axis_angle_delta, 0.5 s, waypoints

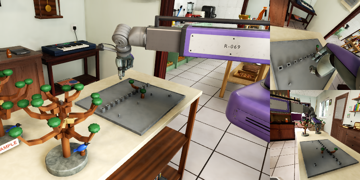R 618 279 194, -1 0 -100, 78 -63 -1, 20, tips 15 30 122, 24 65 123, 7 65 123, -9 31 78, -19 32 70. Base. Camera -132 765 531, 72 -55 -42, -59 -81 5

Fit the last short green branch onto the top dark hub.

position: 9.5 -15.8 -9.4; rotation: -0.02 -0.02 -1.00 25.3; gripper: 2.0; thumb: 0.0 0.0 0.0; index: 0.0 0.0 0.0; middle: 0.0 0.0 0.0; ring: 0.0 0.0 -0.1; little: 0.1 0.0 0.0
base: 0.0 0.0 0.0
